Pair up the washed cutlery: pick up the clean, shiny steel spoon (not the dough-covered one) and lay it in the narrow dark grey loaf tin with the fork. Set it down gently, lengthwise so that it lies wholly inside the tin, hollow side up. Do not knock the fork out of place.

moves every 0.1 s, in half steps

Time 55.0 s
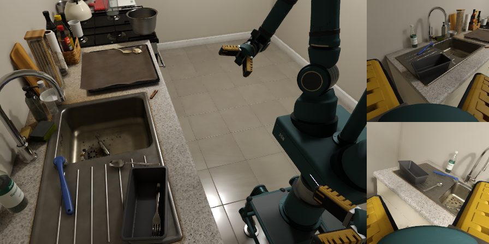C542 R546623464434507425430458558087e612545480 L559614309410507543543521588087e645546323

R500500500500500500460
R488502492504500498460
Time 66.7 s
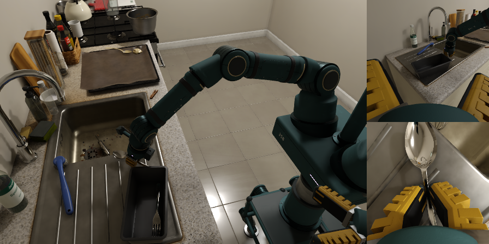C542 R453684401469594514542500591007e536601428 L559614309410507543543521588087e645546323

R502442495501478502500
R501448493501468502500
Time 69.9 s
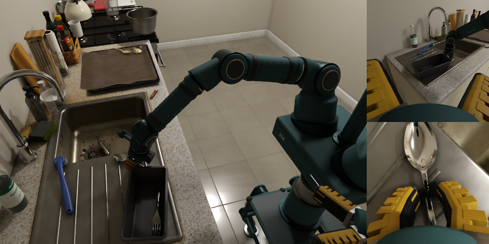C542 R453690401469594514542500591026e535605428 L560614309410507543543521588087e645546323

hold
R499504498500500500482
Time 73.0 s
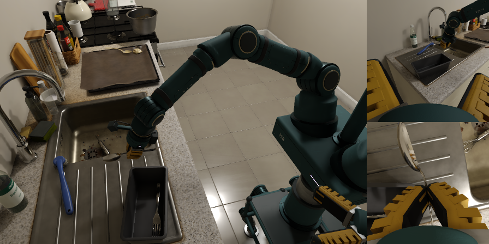C542 R456661389459591503479487597000e542587432 L559614309410507543543521588087e645547323

R510492467507466501500
R511496465508464503500
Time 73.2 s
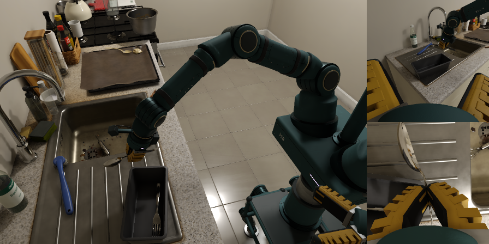C542 R457661386459591501469485594000e542587432 L559614309410507543543521588087e645547323

R511496465506466504500
R511498465505466502500
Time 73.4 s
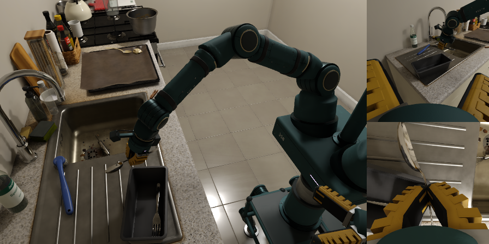C542 R459660381458591497454481587000e542587432 L559614309410507543543521588087e645547323

R509498466507464501500
R510500463507464501500
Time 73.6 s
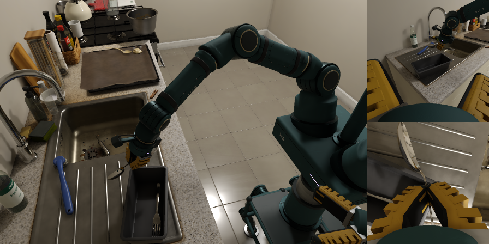C542 R460660378458590494443479579000e542588432 L559614309410507543543521588087e645547323

R510500463507466501500
R510500463507466501500
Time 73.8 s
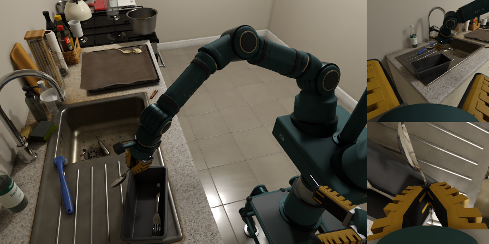C542 R461660374458591492435477572000e541589431 L559614309410507543543521588087e645547323

R511502460507464501500
R512504458506464504500
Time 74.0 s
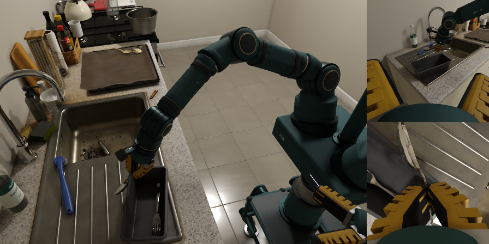C542 R462660369460591488424474559000e541590430 L559614309410507543543521588087e645547323

R514504457506466504500
R515504454507468501500
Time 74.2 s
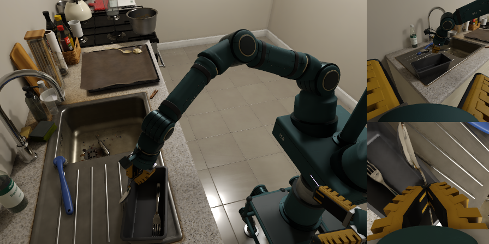C542 R463660365460590485419472551000e540591429 L559614309410507543543521588087e645547323

R513506455507472501500
R511504460503478501500
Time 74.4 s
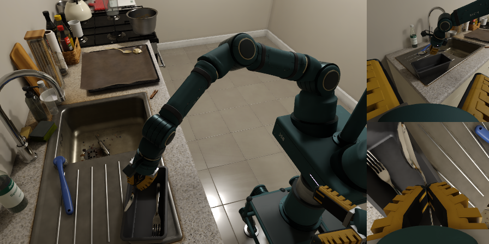C542 R465661360461591483413470540000e540594426 L559614309410507543543521588087e645547323

R508504468503484501500
R505502481503490501500
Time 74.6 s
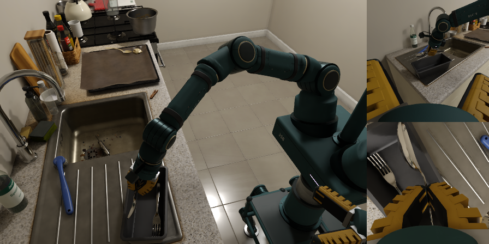C542 R466661355462591481410469532000e540595425 L559614309410507543543521588087e645547323

hold
hold
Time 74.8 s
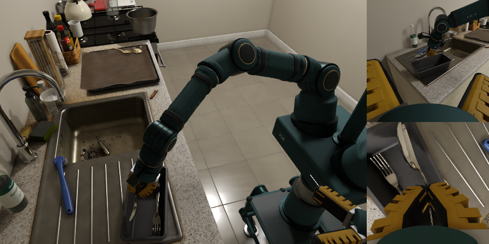C542 R466662354462591481410469530000e540596424 L559614309410507543543521588087e645547323

hold
hold
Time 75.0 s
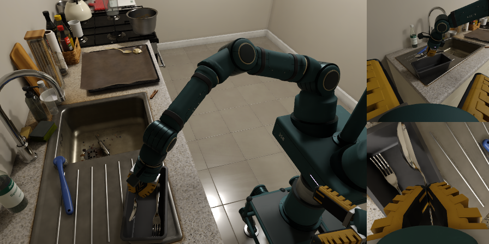C542 R466662355462591481410469530000e540596424 L559614309410507543543521588087e645547323

R502520504502500499500e499502494
R502544506506502498500
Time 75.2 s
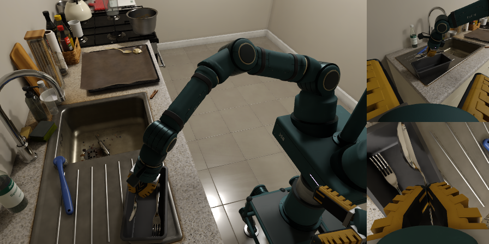C542 R466663355463591482410469530000e540596423 L559614309410507543543521588087e645546323

R502566504509504496500
R502576504512504497500
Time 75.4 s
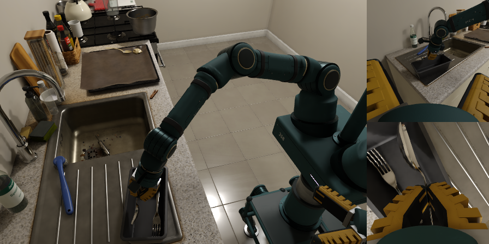C542 R466670355464592485410469530000e539599421 L559614309410507543543521588087e645546323

R501572502
R500558500
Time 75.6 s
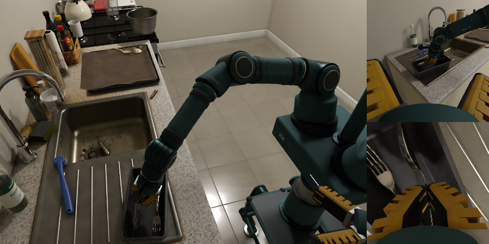C542 R466679356464593489410469530000e538604419 L559615309410507543543521588087e645546323

R500540500500500500500
R500528500
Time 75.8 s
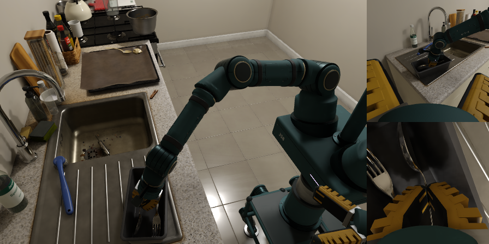C542 R466684356464593489410469530000e538607418 L559614309410507543543521588087e645546323

R500518500
R500514500
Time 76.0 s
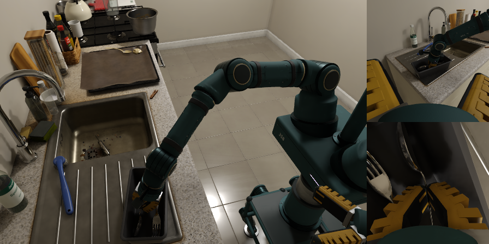C542 R466685356464593489410469530000e537608418 L559614309410507543543521588087e645546323

R501510502
R500506500
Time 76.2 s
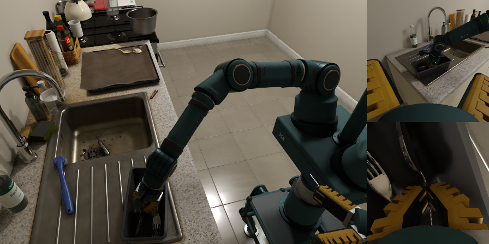C542 R466686356464593488410469530000e537608418 L560614309410507543543521588087e645546323

hold
hold
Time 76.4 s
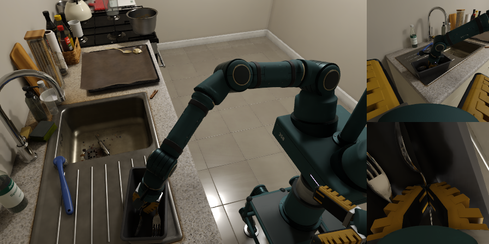C542 R466687356464593488410469530000e537608418 L559614309410507543543521588087e645546323

R500502500502500499510
R500502500502500499506
